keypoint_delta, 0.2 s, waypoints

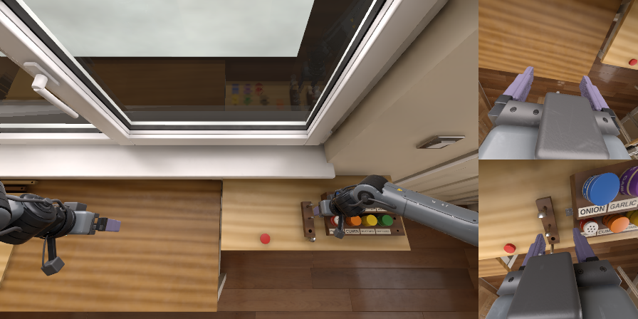R 336 847 108, 0 100 0, 100 0 0, 57. L -388 600 39, 0 100 0, 100 0 0, 94. Base. Head 0 69. Camera 987, 0 93 36, 100 0 0

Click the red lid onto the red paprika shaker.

R443511475500500499500500500 L500500500 B500500500
